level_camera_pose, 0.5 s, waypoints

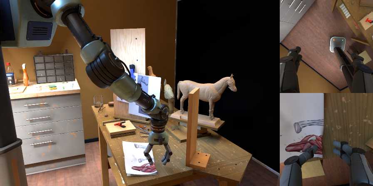R 74 537 854, 0 100 0, 99 0 17, 40, tips 0 -31 146, 12 25 146, -12 26 147. L -686 -24 1292, 0 100 0, 90 0 -43, 126, tips 0 75 145, 12 -74 147, -12 -74 147. Camera 1353, 0 25 97, 100 1 0
R518634464500600500599500517040t500500500i500500500m500500500 L328494573500600500590500457126t500500500i500500500m500500500

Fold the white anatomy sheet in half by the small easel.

R518625479504600501598496519035t500505500
